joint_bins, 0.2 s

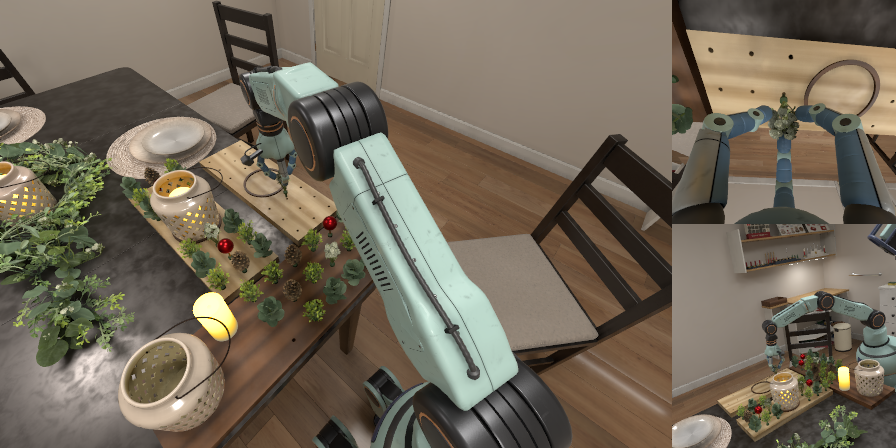R joints 14 45 55 0 68 7, 614 -164 117, 1 -5 -100, 94 -35 2, 32, tips 0 -24 146, 21 12 146, -21 12 146. Torso joints 191. Base. Head -42 50. Camera 35 158 676, 48 -43 -76, -67 -74 0

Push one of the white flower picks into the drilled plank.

128 130 126 128 127 128 31 128 128 128 128 128 128 128 128 128 128 128 128 128 128 128
